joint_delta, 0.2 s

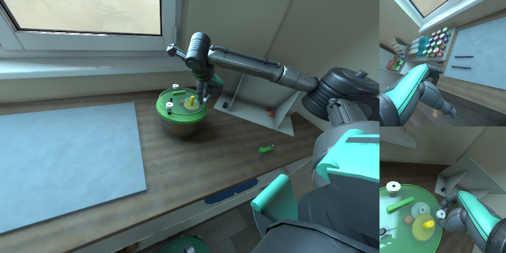R joints 105 71 -88 117 57 -110 109, 491 -378 155, 1 -3 -100, 31 -95 4, 16, tips 12 31 124, 24 61 125, 6 63 125, -10 43 56, -22 42 51. L joints 13 54 38 135 50 -115 38, 389 429 212, 0 0 -100, -86 -51 0, 96, tips 15 12 123, 21 -106 124, 4 -106 125, -13 -107 122, -28 -104 102. Torso joints 181. Base. Head -35 35. Camera 162 -50 447, 54 -47 -70, -56 -82 12

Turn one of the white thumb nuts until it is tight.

R516461478455530449591485t508526490i497488496m500488495r500500500l500500500 L498499499500499501500500
